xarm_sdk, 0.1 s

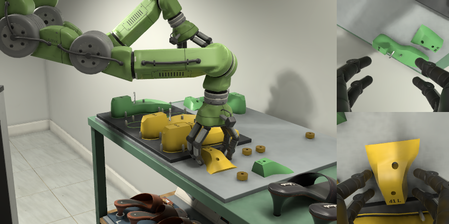R 582 -198 30, -3 5 -100, -92 -38 1, 67, tips 18 -41 147, 18 41 146, -18 41 147, -18 -41 147. L 596 270 202, 53 7 -85, -70 60 -39, 70, tips 18 43 146, 18 -43 146, -18 -43 146, -18 43 146. Base. Camera 437 -1255 474, 3 96 -29, 100 -3 0
right.set_servo_cartesian([581.5, -198.1, 29.7, 179.6, 3.2, -67.4])
right.set_gripper_position(449)
right.move_thumb(18.2, -41.3, 147.0)
right.move_index(18.4, 41.3, 146.4)
right.move_middle(-18.4, 40.8, 146.7)
right.move_ring(-18.4, -40.7, 146.8)
left.set_servo_cartesian([596.2, 269.5, 202.4, -155.2, 21.4, -121.2])
left.set_gripper_position(469)
left.move_thumb(18.3, 43.0, 146.4)
left.move_index(18.4, -42.6, 146.4)
left.move_middle(-18.4, -43.0, 146.5)
left.move_ring(-18.4, 42.9, 146.5)
base.move(0.0, 0.0, 0.0)

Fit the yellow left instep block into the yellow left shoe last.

right.set_servo_cartesian([581.9, -197.6, 28.7, 179.8, 3.1, -67.5])
right.set_gripper_position(447)
right.move_index(18.4, 41.8, 146.4)
right.move_middle(-18.4, 40.5, 146.6)
right.move_ring(-18.4, -40.4, 146.8)
left.set_servo_cartesian([596.0, 269.8, 202.4, -155.3, 21.4, -121.2])
left.set_gripper_position(470)
left.move_thumb(18.3, 42.8, 147.1)
left.move_index(18.4, -42.6, 147.1)
left.move_middle(-18.4, -43.5, 147.1)
left.move_ring(-18.4, 43.3, 147.1)
base.move(0.0, 0.1, 0.0)
